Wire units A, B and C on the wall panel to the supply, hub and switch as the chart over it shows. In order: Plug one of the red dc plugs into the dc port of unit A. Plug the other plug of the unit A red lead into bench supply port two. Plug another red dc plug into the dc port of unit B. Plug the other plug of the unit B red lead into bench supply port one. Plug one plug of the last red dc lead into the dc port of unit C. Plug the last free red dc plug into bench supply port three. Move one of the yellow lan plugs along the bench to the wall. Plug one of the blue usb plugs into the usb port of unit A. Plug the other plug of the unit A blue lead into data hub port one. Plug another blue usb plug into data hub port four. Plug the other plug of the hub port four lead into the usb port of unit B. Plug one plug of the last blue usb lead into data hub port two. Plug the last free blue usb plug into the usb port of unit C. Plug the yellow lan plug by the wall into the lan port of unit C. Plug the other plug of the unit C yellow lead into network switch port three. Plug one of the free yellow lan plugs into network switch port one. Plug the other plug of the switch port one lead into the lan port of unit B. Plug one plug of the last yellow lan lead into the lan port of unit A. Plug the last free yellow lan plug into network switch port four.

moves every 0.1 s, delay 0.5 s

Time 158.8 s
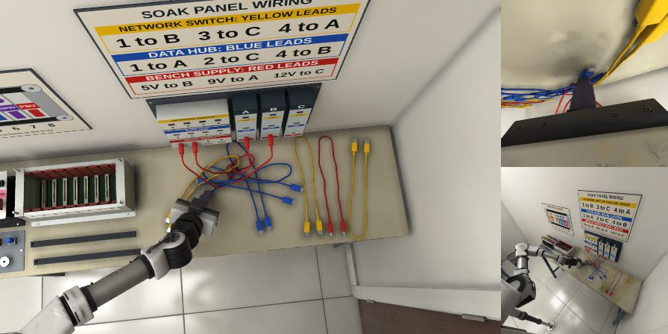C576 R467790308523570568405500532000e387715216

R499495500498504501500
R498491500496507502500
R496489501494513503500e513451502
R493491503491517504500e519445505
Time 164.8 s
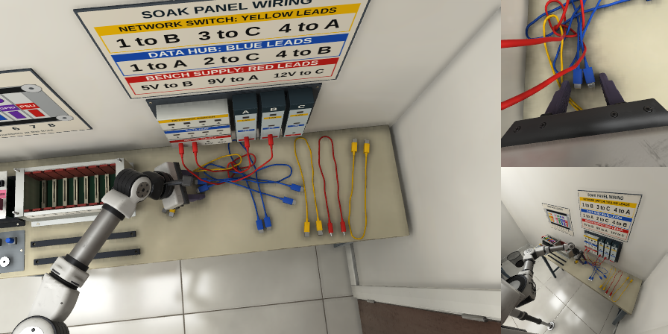C576 R461792315555582516527500404052e390733224

R500500500500500500497
hold
hold
hold
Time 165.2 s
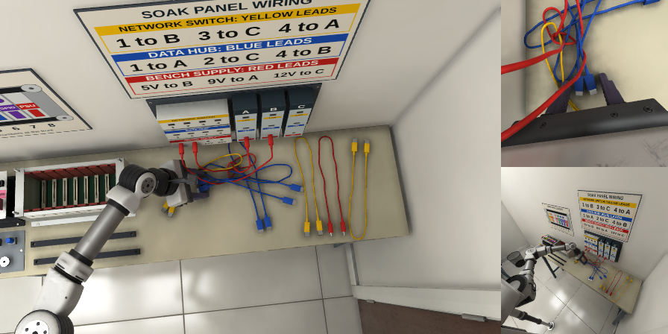C576 R464792315556582513523500403052e391733226

R500500500500500500497
hold
R500500500500500500497
hold
R500500500500500500497
hold
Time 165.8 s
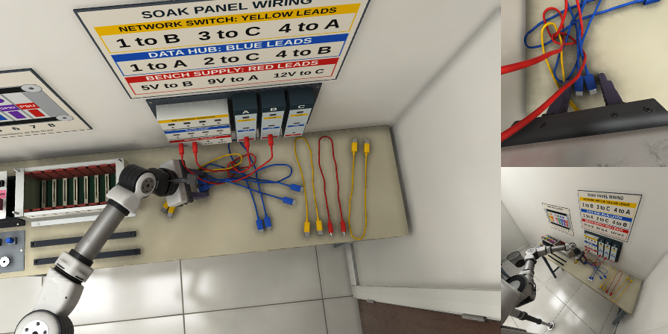C576 R464792315556582514523500403049e391733226

R500500500500500500497
hold
R500500500500500500497
hold
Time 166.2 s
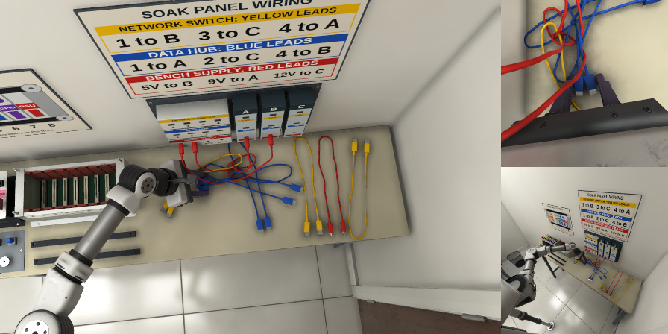C576 R464792315556582514523500403043e391733226

R500500500500500500497
hold
R500500500500500500497
hold
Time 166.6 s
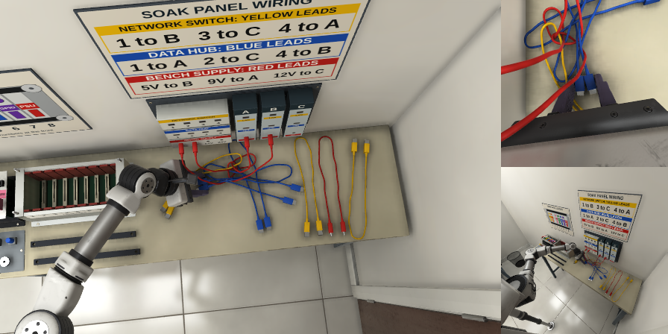C576 R464792315556582514523500403037e391733226

hold
hold
R500500500500500500497
hold
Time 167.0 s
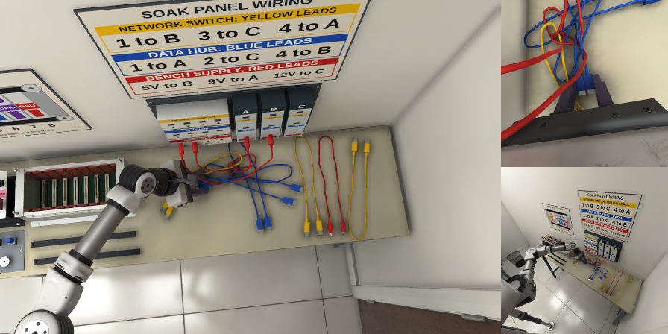C576 R464792315556582514523500403031e391733226

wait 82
R499498497500498500500
R498496493500495500500
R498494487500488501500
R498493481499481502500
R499494475498474503500
R501496472498471503500e494449477
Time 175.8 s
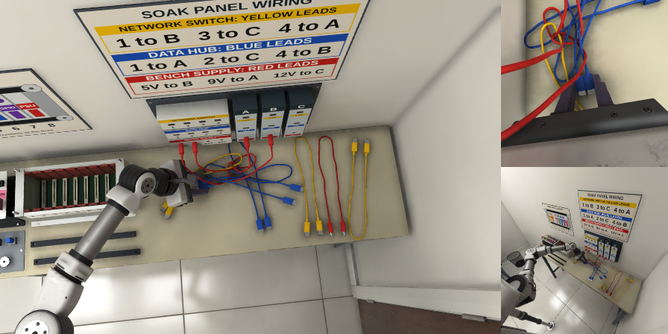C576 R464792315556582514524500403031e391733226

R505498472497470504500e503443488
R509499473496470504500e507455496
R511500474494469504500e506478503
R512501474493468503500e507489509
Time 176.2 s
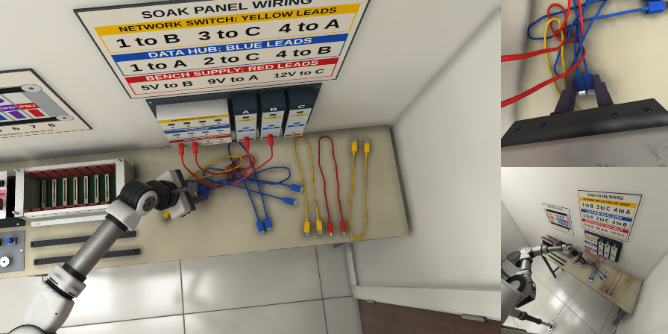C576 R463789309550583524543500410031e388727220

R513502475494470503500e509493515
R514504475494475503500
R512505478494480502500
R510506481494484501500
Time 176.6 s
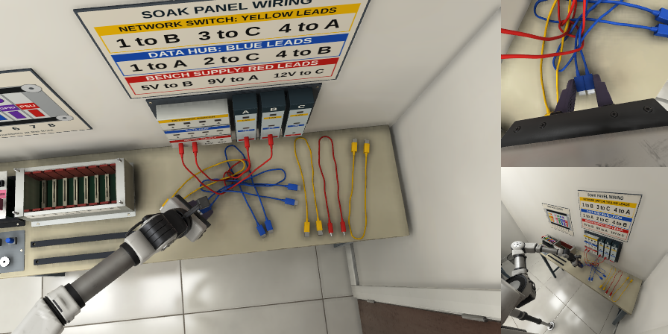C576 R465789297531587538577500436031e388707214

R508507486495489501500
R505506491496494501500
R502504496
hold
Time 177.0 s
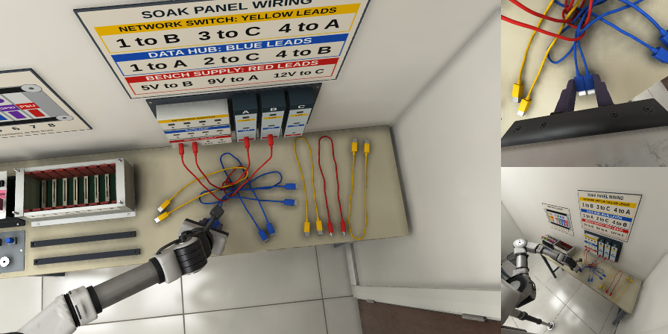C576 R471790287512591539595500470031e391704219

hold
hold
R500500499500500500517
hold
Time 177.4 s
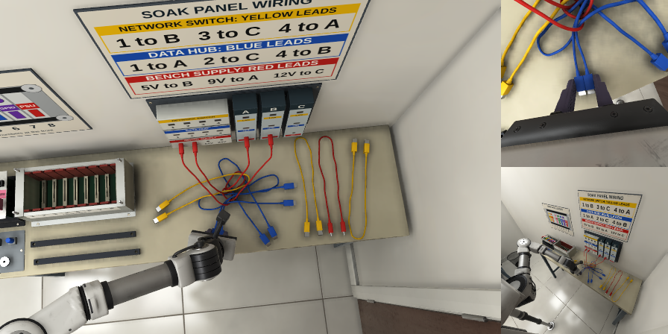C576 R473792282506594534599500483031e394704225

hold
hold
R500500501
hold
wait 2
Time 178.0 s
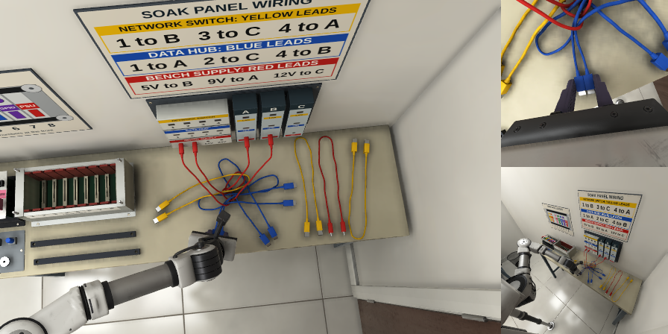C576 R473792282506594534599500483035e394704225

hold
R500495500
R501490500
R505482500498499500500
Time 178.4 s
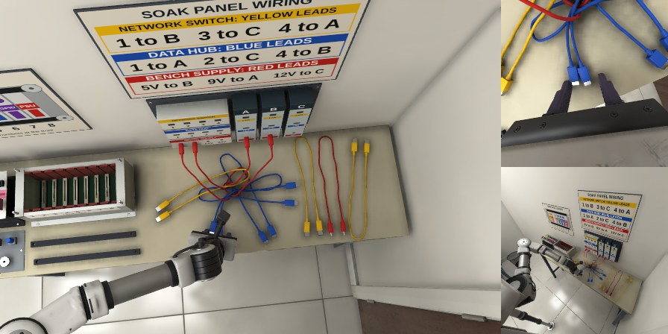C576 R473792282506594534599500483048e394704225

R512477501496498500475e507492508
R526476503491497501500e519493526
R541478505486496502500e533493543
R554481506482496502500
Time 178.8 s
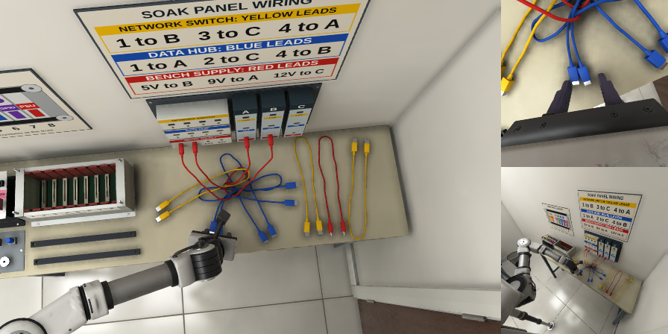C576 R473791282506594534599500483048e394704225

R561484506480495502500
R564488507480494501500
R565492507479494501500
R565496507479494501500
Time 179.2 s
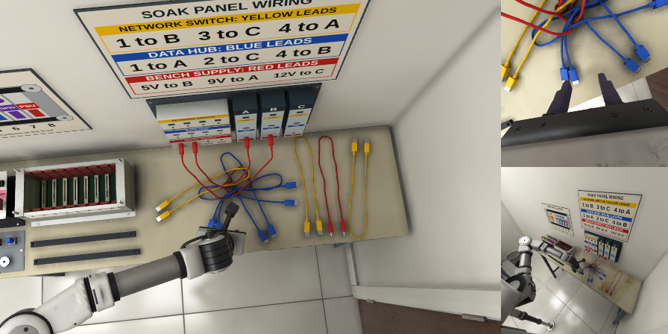C576 R481782282504597526599500487046e397701229

R565499507479494500500
R565503507479493499500
R562507507480494499500
R551512505484495499500
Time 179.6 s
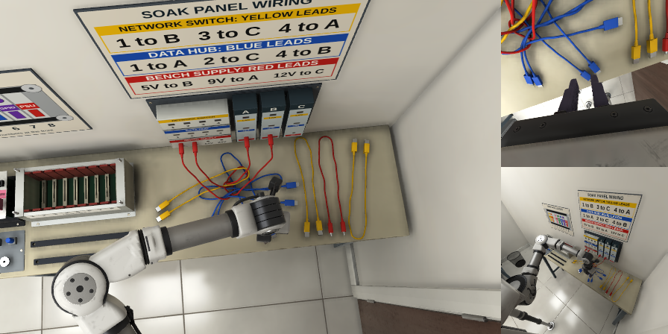C576 R506776285500600498600500495023e420700251

R538515502488496499500
R521514500493497499500
R509511500
R502506500
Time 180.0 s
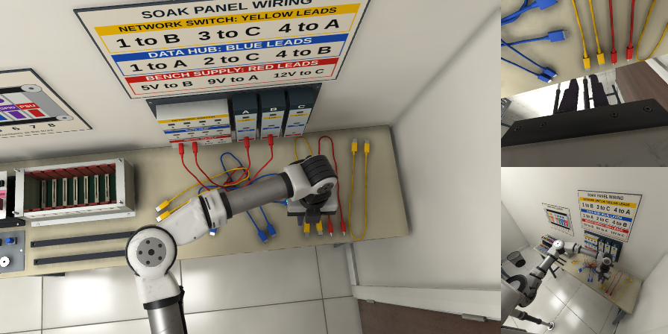C576 R533775288501594467600500504023e448709266

hold
hold
hold
hold
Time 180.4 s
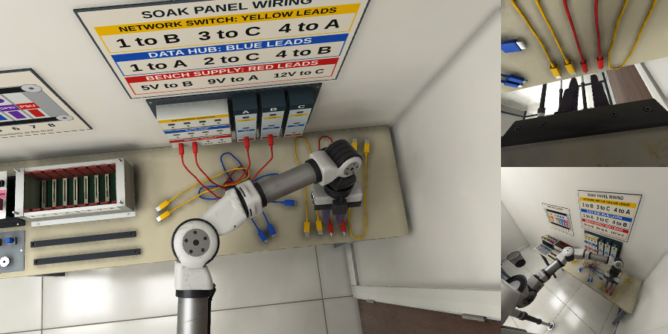C576 R547781288504588453600500508023e466719271

hold
hold
R500507498499500500496
R500515496
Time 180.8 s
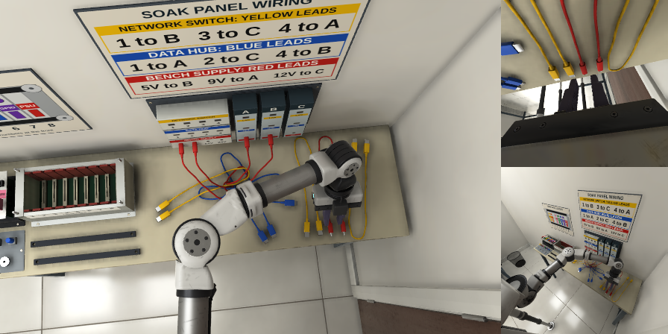C576 R547782288504588453600500508023e467720271

R501521495499501500500
R501520495499501500500
R501516496499500500500
R500512497
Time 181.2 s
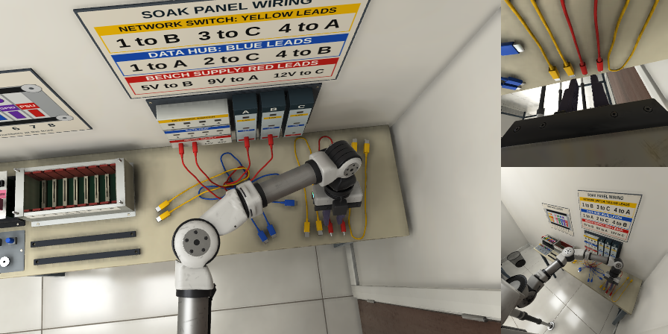C576 R547782288504588453600500509023e467720271

R500507499
hold
R500501500
hold
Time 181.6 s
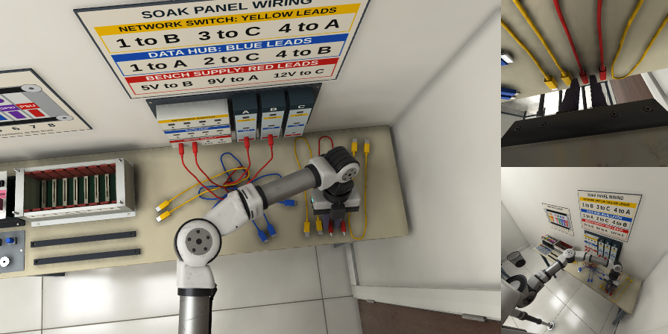C576 R548790286504587452600500508019e467724271

R500501500500500500481
hold
hold
hold
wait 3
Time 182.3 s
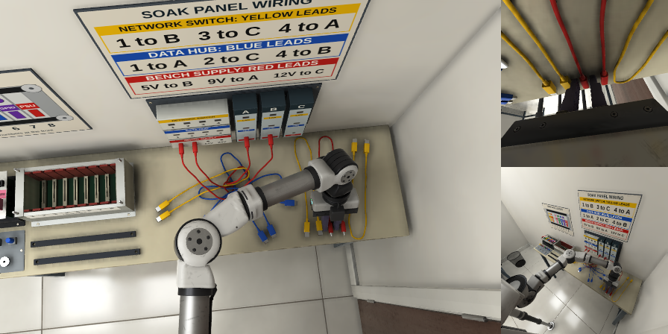C576 R548792286504587451600500508019e467726271

hold
R500496500
R499491500500501500500
R498484504500506500500
R496481509500513500500
R494484516500523500500
R491489522501532500500
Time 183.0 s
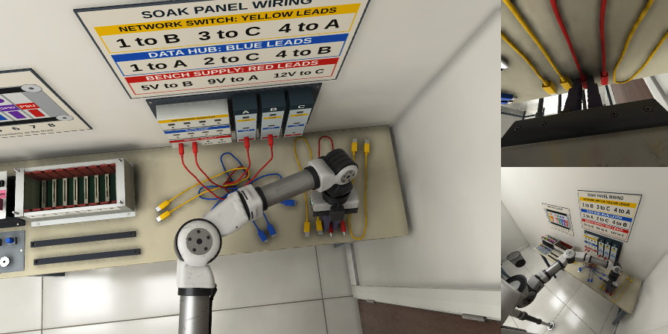C576 R548792286504587451600500508011e467726271

R489492526501539500500
R488491527501542500500e537488495
R488490527501543501500e535478492
R488488527501542500500e527478493
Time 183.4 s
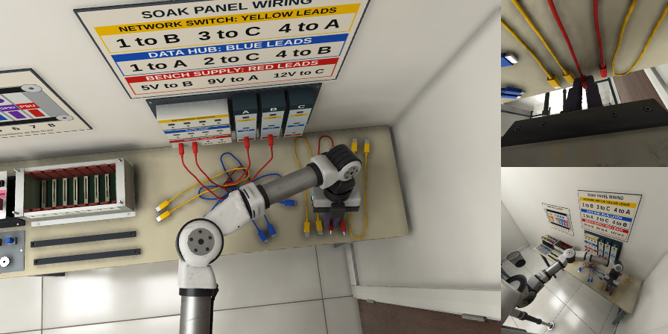C576 R547787288500587451600500499011e469723271

R488487525500542500500
R488486524500543500500
R489485523501543499500
R489484522500543499500
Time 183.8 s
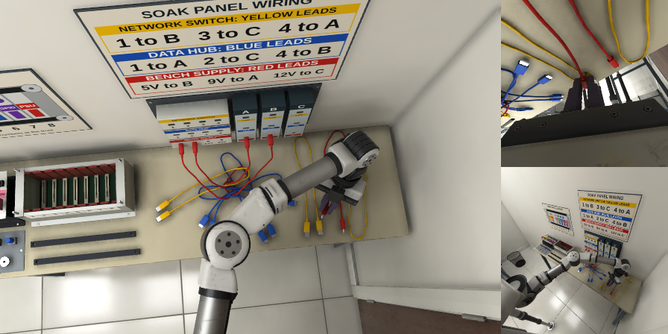C576 R543783298476588458586499450011e483720270

R488485521500542499500
R488485520500542500500
R489485518500542500500
R490485516500542499500e465483499
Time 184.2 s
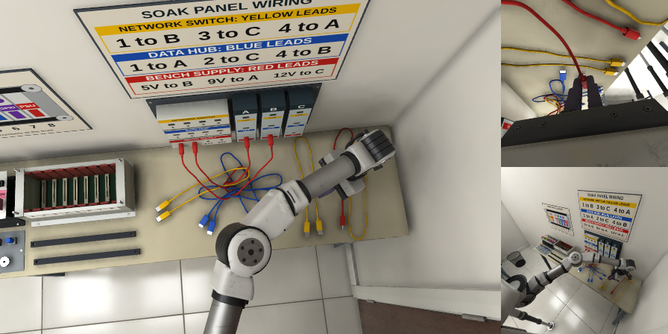C576 R538777308457588480542500409011e490713267

R489487514499542499500
R489489513499542500500e456491497
R489490512499542500500e453499497
R490491510499542500500e452501495
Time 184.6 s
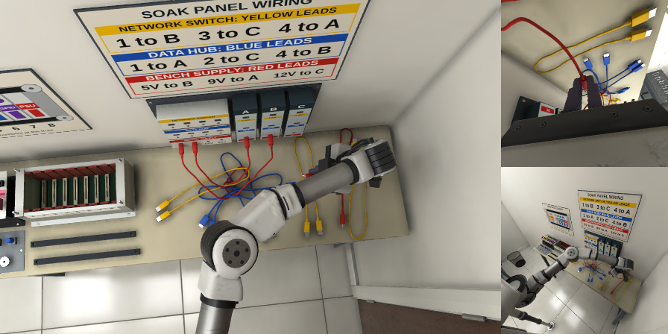C576 R533771317454588508482500402011e483704267

R490493510500539500500
R492496510500534500500
R494498512499524500500
R495500514499514500500
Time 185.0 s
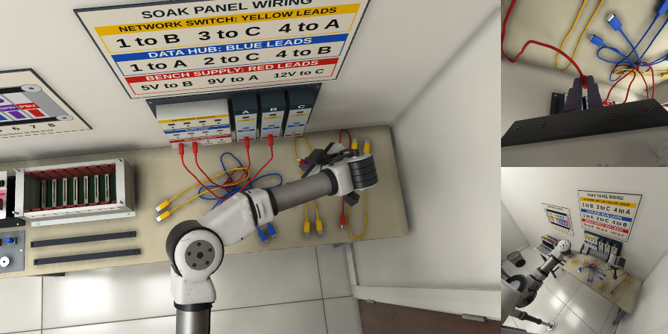C576 R529765323467589533429500430011e467698266

R497500513500506500500
R498500510500502500500
R500500505
R500500502
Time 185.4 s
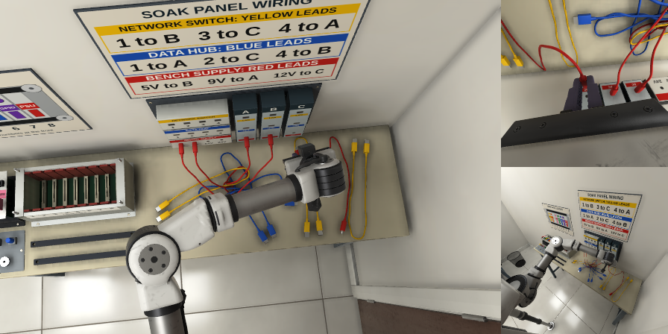C576 R525762327490589545402500478011e449698264

hold
hold
R500500500
hold
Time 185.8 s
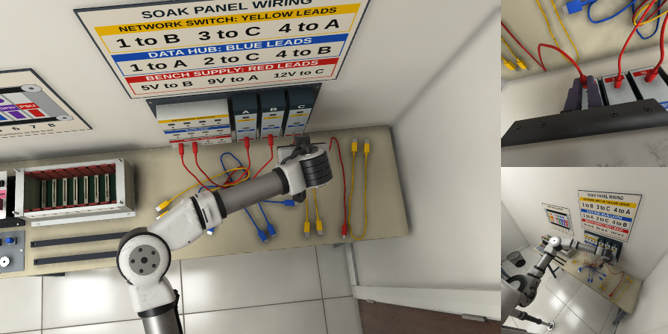C576 R523762333496589545400499492011e446700264

hold
R500500502501501500500
R500500504502501500500
R499501505502501500500
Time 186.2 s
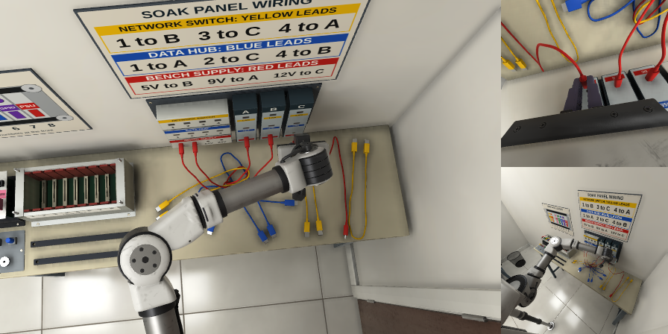C576 R523762333496589545400499491011e446700264

R499501506
R499500507
R500500507
R499500507
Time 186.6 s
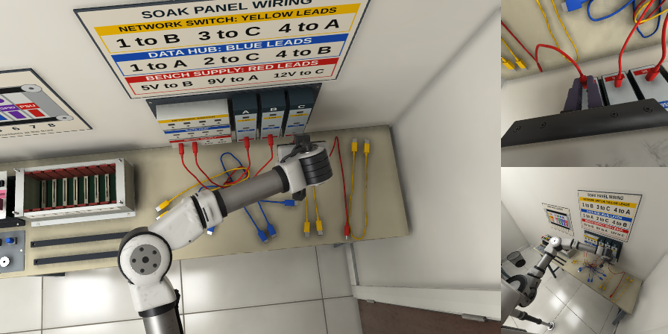C576 R523762333496589545400499492011e446700264

R499500507501500500500
R499500509502500500500
R499501510503500500500
R499501510
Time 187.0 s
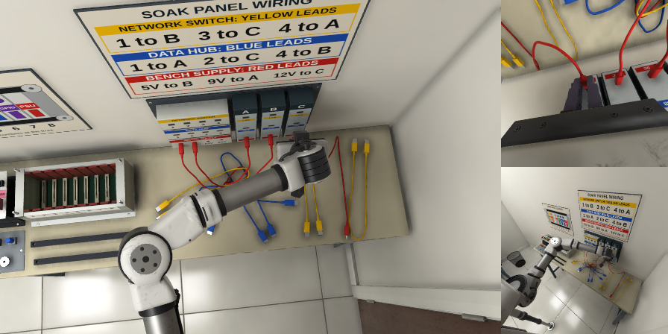C576 R523762336496588547400500493011e447701264

hold
hold
R499501508
R499501510503501500500
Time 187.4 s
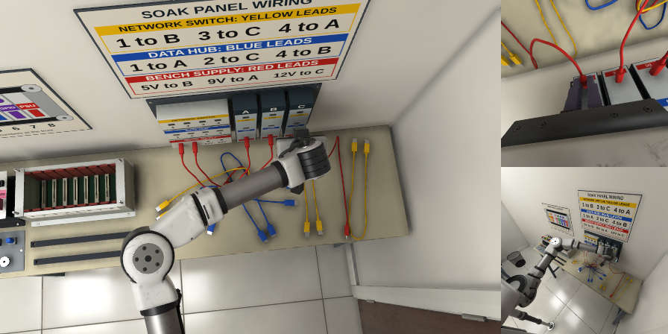C576 R523762338496588547400499493011e447701264

R499501511
R499501510
R499500506501500500500
R500500501500500499500
R500500499
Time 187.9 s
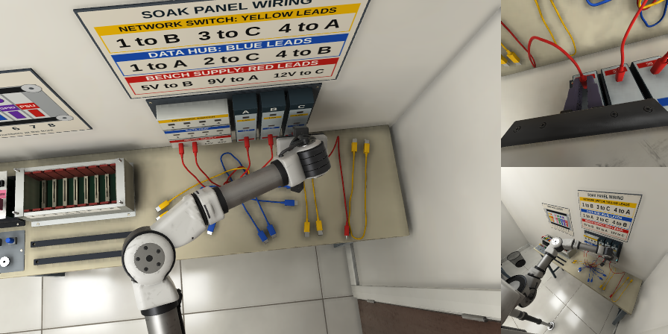C576 R523763339496588548400499492011e448701264

R500500498500501500500
hold
hold
R500500498499500500510
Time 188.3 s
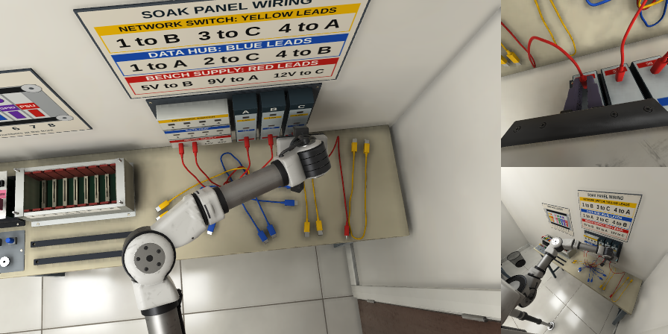C576 R523763339496588547400499492011e448701264

R500500498499500500509
hold
hold
hold
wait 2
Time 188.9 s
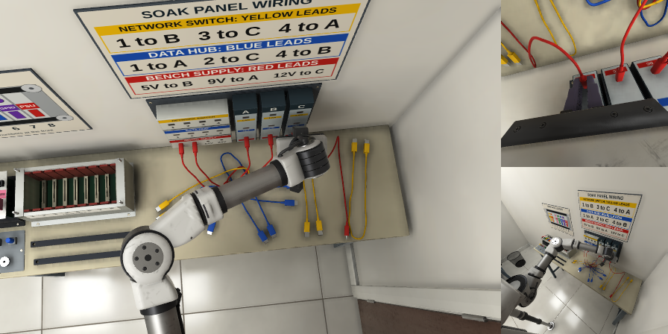C576 R523763339497588548400500493011e447701264

hold
R501496497
R501492494
R501486489500498500500
R503481485500496500500
R507481479500488500500e506496500
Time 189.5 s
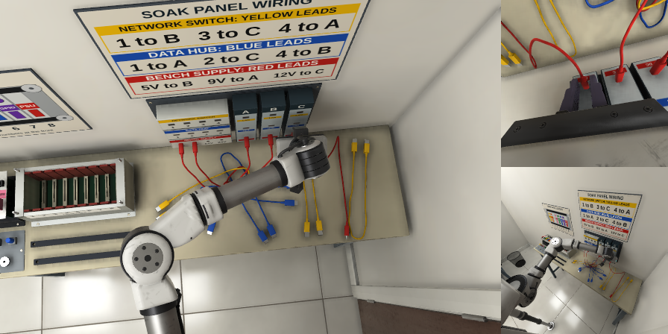C576 R523763338496588547400500493020e447701264

R511485474500478500509e517500504
R516493469500467500500e532498506
R519498466500459500500
R520502466500456500500
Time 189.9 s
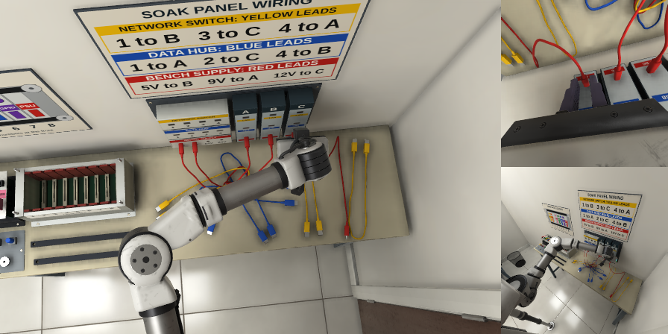C576 R523760336496588547400500492020e447699263

R520504467500455500500
R519506468499454500500
R520507470499454500500
R520508472500454500500e540505497
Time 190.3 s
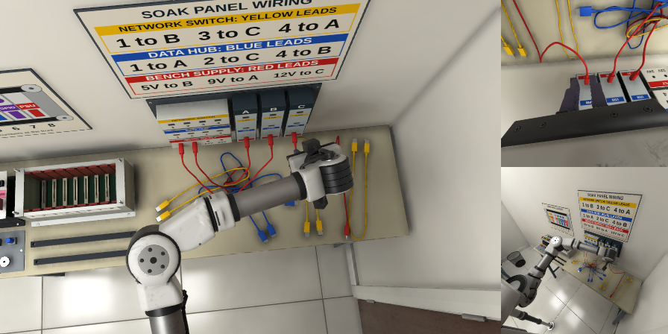C576 R527753325483588544407500464020e453697264

R519510473500454500500e535503496
R518511475501455500500e530503496
R519514477500455500500e522509497
R519515479500454500500
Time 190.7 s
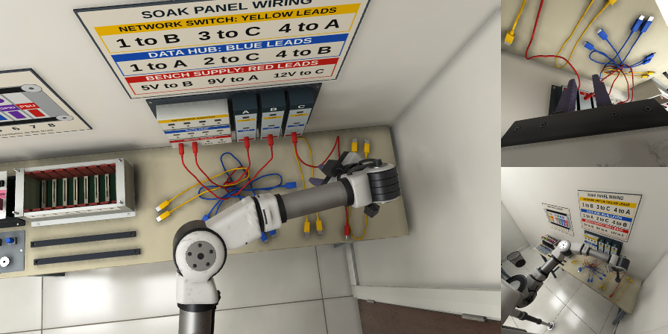C576 R535755311460588524447500415029e473698266

R518517481500454500500
R518520483501455500500
R518522485501455500500
R517525488500455500500
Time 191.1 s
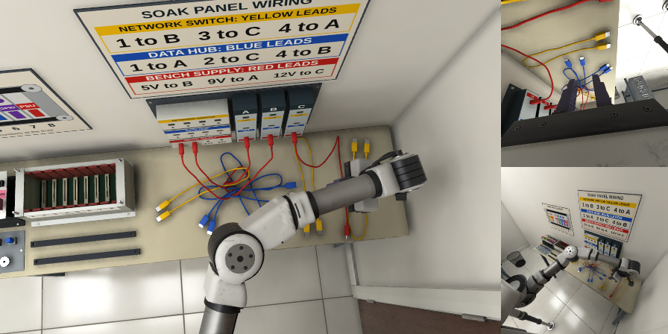C576 R543759300453588495511500401029e488701265

R516527491500458499500
R513527494500466499500
R509525495500475500500
R505519496500486500500
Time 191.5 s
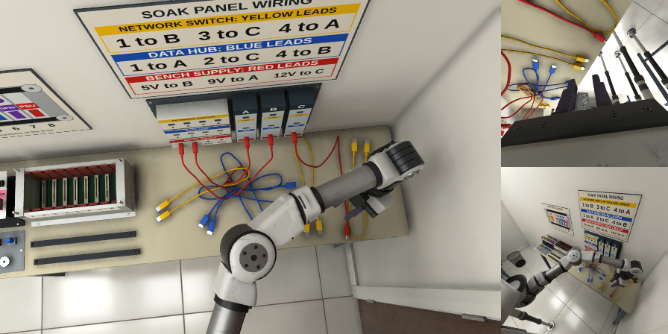C576 R551766292466588468569500428029e492707266

R502513497
R500506499501499500500
hold
R499500501500500500500
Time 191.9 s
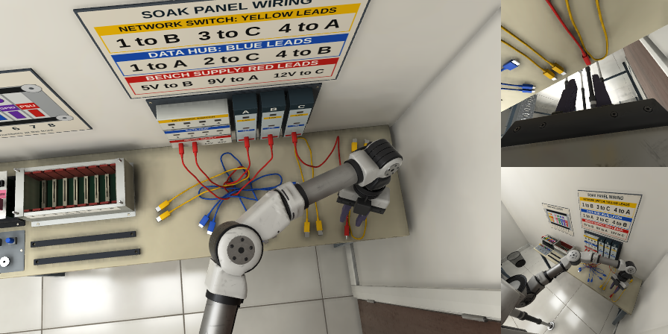C576 R558776288490588455598500478029e486713268

hold
R500501500
R500507498499500500500
R499514496498500500500
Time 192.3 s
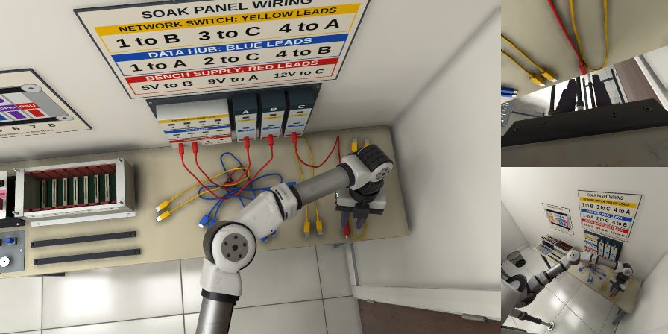C576 R559782286496589454600500491029e483716269

R499519495498500500500
R499519495498500500500
R500516496
R500512497
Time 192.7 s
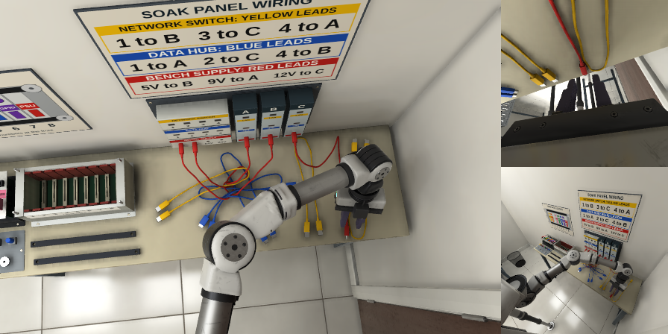C576 R559782286496589454600500491029e483716269

R500506499
hold
hold
R500501500500500500471
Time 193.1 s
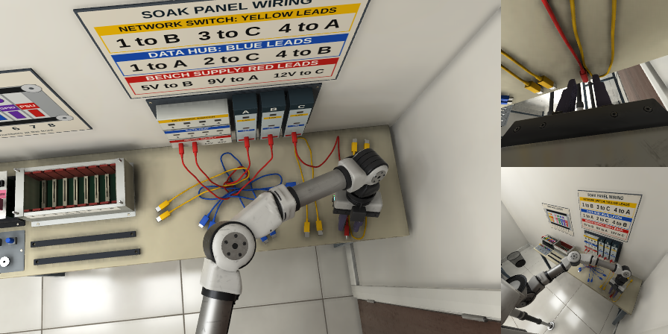C576 R558789285496587451600500491029e483720270

hold
hold
hold
hold
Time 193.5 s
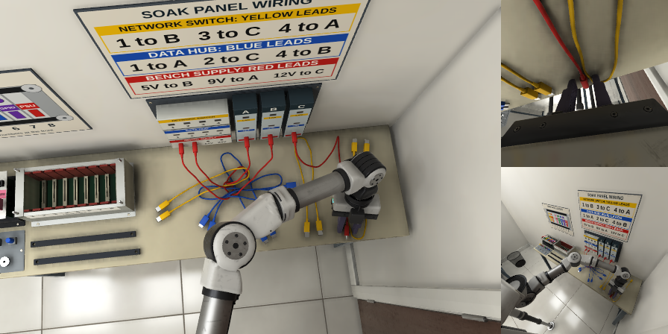C576 R558792284496587451600500491029e483721270

hold
hold
hold
hold
hold
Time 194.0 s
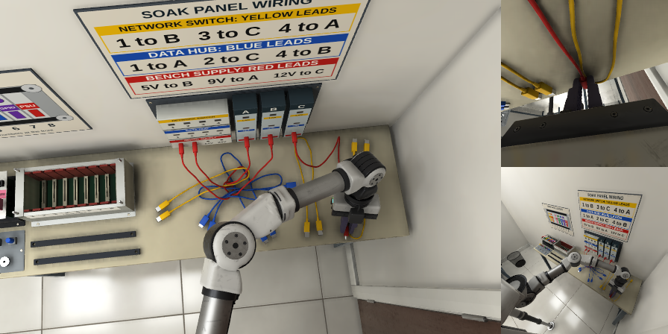C576 R558792284496587451600500491011e483721270

hold
R500496499e501494500
R499490500500501500500
R493484500500507500500
R486481500500515500500
R475484502500525500500
R466488504501533500500
R459491506501539500500
R457490508501542500500
